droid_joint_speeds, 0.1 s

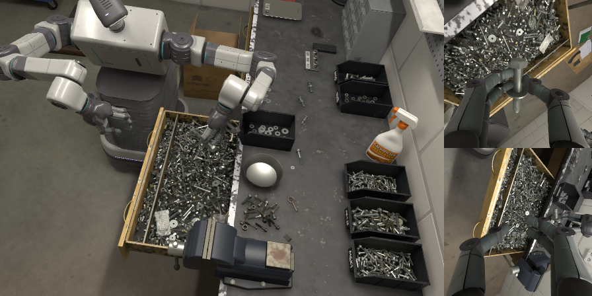R joints 133 9 -75 75 126 -86 -43, 628 147 345, -26 51 -82, -38 72 57, 27, tips 0 -23 145, 12 21 146, -12 21 146. L joints 110 88 -60 99 -75 95 -22, 585 434 274, 25 -26 -93, 75 -56 36, 10, tips 0 14 145, 12 -14 146, -12 -13 147. Torso joints 39. Camera 1351 499 1297, -59 -1 -81, -12 99 8

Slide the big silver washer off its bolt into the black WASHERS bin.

[0.00, 0.00, 0.00, 0.00, 0.00, 0.00, 0.00, 0.79, 0.000, 0.000, 0.000, 0.000, 0.000, 0.000, 0.000, 0.000, 0.000, -0.02, 0.32, 0.11, -0.10, -0.14, 0.37, 0.10, 1.00, 0.000, 0.000, 0.000, 0.000, 0.000, 0.000, 0.000, 0.000, 0.000, 0.000]
